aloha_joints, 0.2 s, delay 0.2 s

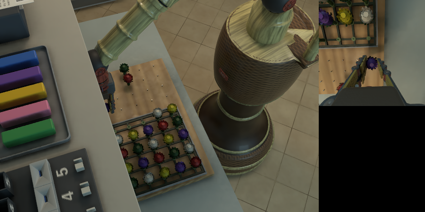R joints 4 39 25 65 0 50 -83, 741 -45 96, 0 0 -100, 98 -18 0, 33. Torso joints 260. Camera 941 636 1272, -28 -43 -86, -86 51 2
[0.063, 0.674, 0.439, 1.142, -0.002, 0.879, -1.450, 0.25, 0.260]

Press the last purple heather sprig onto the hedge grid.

[-0.034, 0.671, 0.424, 1.133, -0.004, 0.910, -1.352, 0.18, 0.260]
